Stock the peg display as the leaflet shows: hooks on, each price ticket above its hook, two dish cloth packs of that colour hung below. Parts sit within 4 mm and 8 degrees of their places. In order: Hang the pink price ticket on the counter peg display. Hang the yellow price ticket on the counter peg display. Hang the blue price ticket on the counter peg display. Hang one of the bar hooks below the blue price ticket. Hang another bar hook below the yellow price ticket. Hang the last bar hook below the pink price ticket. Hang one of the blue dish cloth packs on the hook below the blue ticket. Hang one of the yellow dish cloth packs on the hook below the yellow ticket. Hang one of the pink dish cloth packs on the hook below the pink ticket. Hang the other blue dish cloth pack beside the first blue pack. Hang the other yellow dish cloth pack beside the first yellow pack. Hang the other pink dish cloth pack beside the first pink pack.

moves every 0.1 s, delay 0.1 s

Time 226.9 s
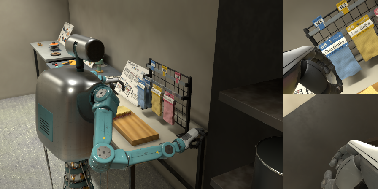C522 R572689563571557541550418528006t518532607i518562608m506543574e461675508 L461704762549587504425545452040t515481624i521426626m504426626e351665733

L474522483503499494500
L472523482503499495500
L468525480504498494500
L464526478505498494500
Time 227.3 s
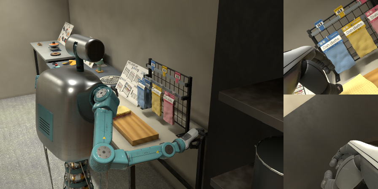C522 R572689563571557541550418528006t518532607i518562608m506543574e461675508 L450712754557581509430555455040t515481624i521426626m504426626e339671722

L460527476505497493500
L458527474505498493500
L457527472504498493500
L464527476504498494500
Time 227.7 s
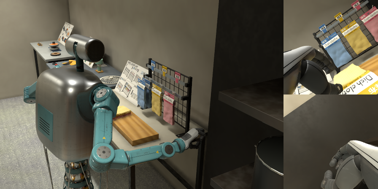C522 R572689563571557541550418528006t518532607i518562608m506543574e461675508 L434723744565574517437565457040t515481624i521426626m504426626e327682698

L482530487503499496500
L497528497501500498500
L502516501500500499500
hold
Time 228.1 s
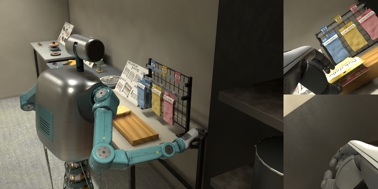C522 R572689563571557540550418528006t518532607i518562608m506543574e461675508 L427734740569570521442570458040t515481624i521426626m504426626e326688684

hold
hold
L506500504500499501500
L511499507501499501500
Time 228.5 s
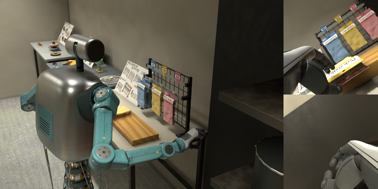C522 R572689563571557540550418528006t518532607i518562608m506543574e461675508 L427734740569570521442570458040t515481624i521426626m504426626e327689684

L512498507
L509499506
L506500505
L504500503501500499500t500497500i500504500m500504500
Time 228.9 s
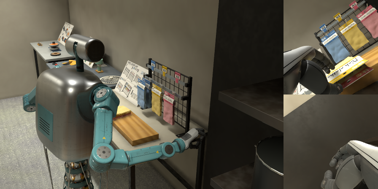C522 R572689563571557540550418528006t518532607i518562608m506543574e461675508 L432734743568570522442570458040t515481624i521426626m504426626e329691686

L501500501504500494500t500491500i500510500m500509500
L498499499507500489500t500488500i500512500m500512500e511517480
L497498498510500486500t500496499i500503499m500501499
L497498497510500486500t501492498i500505498m500503498
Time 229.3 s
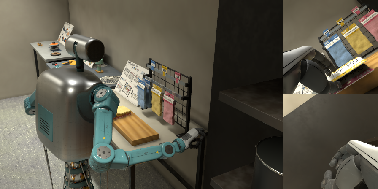C522 R572689563571557540550418528006t518532607i518562608m506543574e461675508 L432733743575561527449578464022t515472624i521436626m504435626e332695683

L496498497510500486500t501491498i500506498m500503499
L497498498509500486500t501490498
L498499499506500491500t500493499i500505499
Lt500495498i500503499m501502499
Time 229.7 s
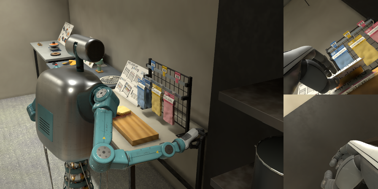C522 R572689563571557540550418528006t518532607i518562608m506543574e461675508 L431732742585540534466591476009t516464622i521442624m504438625e339702676

Lt500495499i500503499m501503499
L500500500t500497500i500502500m500502500
Lt500495499i499504500m500502500
Lt500494498i499504499m500502500
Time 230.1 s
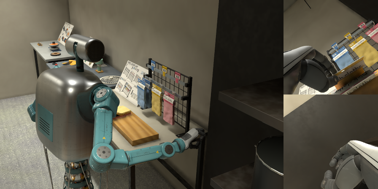C522 R572689563571557540550418528006t518532607i518562608m506543574e461675508 L431731742585539534467592477004t516461622i521444623m504440624e340703676

Lt501491497i499507498m500504499
Lt501491497i500507498m500504499
Lt501491497i500508498m500504499
Lt501491497i500508497m500504499
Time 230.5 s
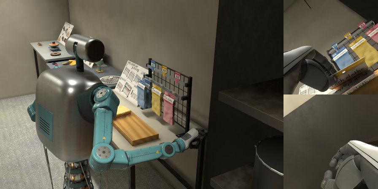C522 R572689563571557540550418528006t518532607i518562608m506543574e461675508 L431731742585539534467591477000t516459622i521445624m504442624e340703676

Lt501490497i500509497
hold
Lt501489496m500503499
L501498500499499501500i499510496m500504499
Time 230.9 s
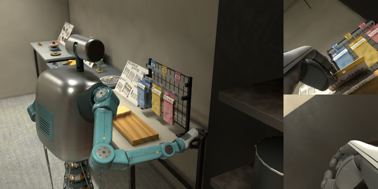C522 R572689563571557540550418528006t518532607i518562608m506543574e461675508 L431731742585539534467591477000t516459622i521445624m504443624e340703676

L504490502496495506500t501488496
L507481504492492510500
L509476505490491512500
L510473506489491512500
